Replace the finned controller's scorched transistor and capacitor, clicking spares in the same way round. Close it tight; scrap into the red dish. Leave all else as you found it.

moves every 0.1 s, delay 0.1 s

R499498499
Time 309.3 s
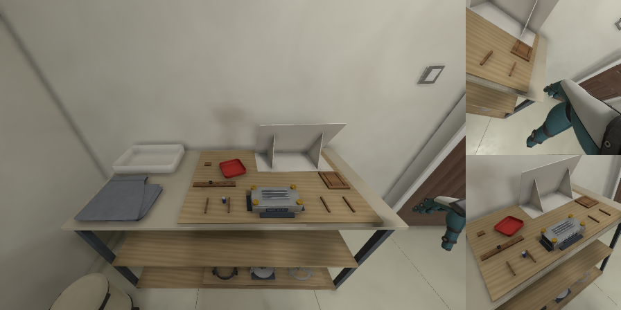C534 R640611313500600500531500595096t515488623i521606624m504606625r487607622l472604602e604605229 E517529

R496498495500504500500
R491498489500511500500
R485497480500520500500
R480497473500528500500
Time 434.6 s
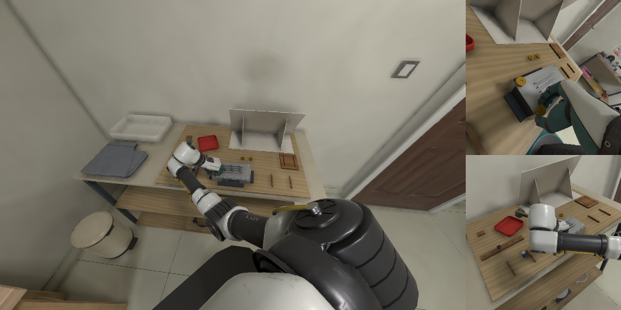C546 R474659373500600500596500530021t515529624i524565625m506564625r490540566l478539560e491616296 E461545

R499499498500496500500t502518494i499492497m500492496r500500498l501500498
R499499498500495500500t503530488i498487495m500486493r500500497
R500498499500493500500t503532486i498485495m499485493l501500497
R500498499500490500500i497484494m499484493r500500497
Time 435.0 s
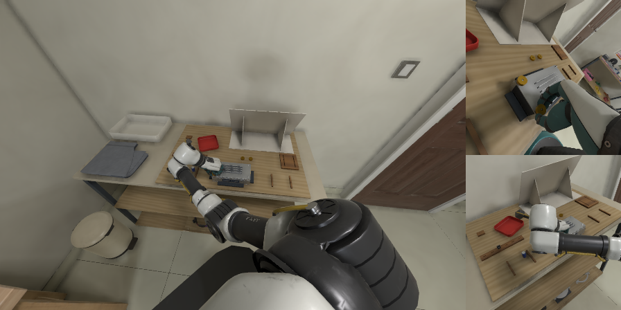C546 R474660373500600500594500534016t516532624i524563625m506562624r490540564l479539558e492617295 E461545

R500498499500485500500t503531486r500500497l501500498
R500498499501482500500r500500497l500500498
R500498499501479500500t502529488i498485495m501487494r500500497l500500498
R500498499500477500500t501527489i498486496m501488495l500500498
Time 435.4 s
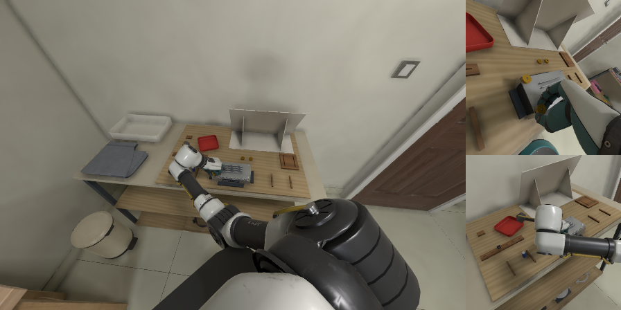C546 R474660373500600500586500551014t516532624i523562625m505561624r490540561l479539555e494620291 E461545

R500498499500475500500t501525490i498487496m500489495r500501497l500501498
R500498499500472500500t500522491i498489496m499490495l500501498
R500499499501467501500t500519493i498491497m500491496l500501498
R500499499500461501500t500516494i498492497m500492496r499501499
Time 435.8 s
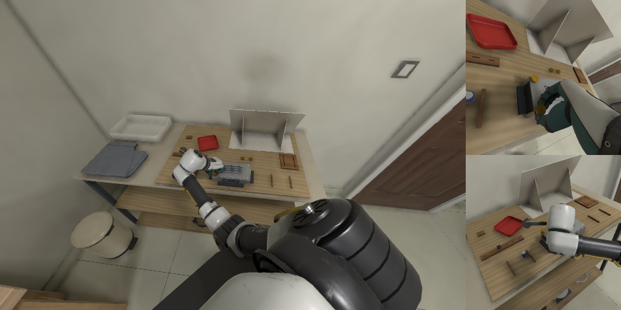C546 R474659373500600500564500577015t516532624i524562625m505561625r491541557l479540553e499625285 E461545

R501498498500455500500m500492497l500501499
R501499499500450500500t501519494i498491497m500491496r499501499
R500498499501446500500t501523491i498488496m500489495r500501499
R500498499501445500500t501527489i498486495m500487494r500501499
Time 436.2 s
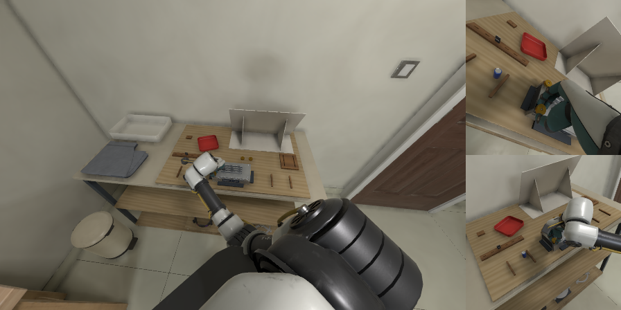C546 R475660373500600499510501599015t515532624i524563625m506561625r490542556l478541551e510630281 E461545

R500498499500445500500
R500498499500446501500t502528489
R500498499500445501500t502527489
R500498499499445500500
